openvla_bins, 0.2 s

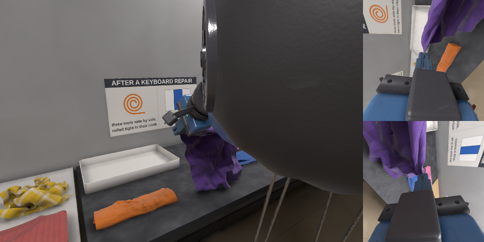R 205 21 695, -40 43 81, -31 -89 32, 3. L -8 26 567, -40 43 81, 32 89 -32, 3. Base. Camera 388, -4 -98 -20

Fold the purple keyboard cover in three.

126 129 131 126 128 127 10 126 129 131 126 128 127 9 128 128 128
